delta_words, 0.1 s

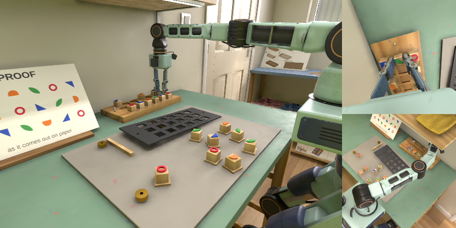R -52 249 966, 0 100 0, 78 0 -63, 33. Base. Camera 301, 0 36 93, 100 0 0

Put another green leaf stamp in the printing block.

R up 2 open 7 B500500500
